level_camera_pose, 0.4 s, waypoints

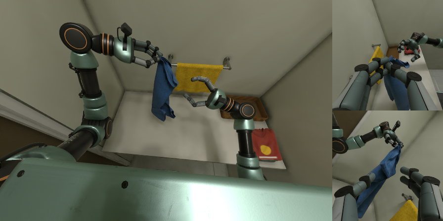R 105 346 336, -91 -20 37, 40 -67 63, 55, tips 0 -36 145, 12 36 147, -12 36 146. L -33 240 390, 90 38 21, 8 33 -94, 0, tips 0 3 144, 12 -6 147, -12 2 142. Base. Head 5 57. Camera 790, 0 84 54, 100 0 0
R526586334409480537540433563055t500500500i500500500m500500500 L492560348590538521508533406000t500500500i500500500m500500500 B500500500 E500500

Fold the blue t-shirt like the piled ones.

R525587336411469535543418538056i500501500m500501500 Lt500473482i500525486m500512492
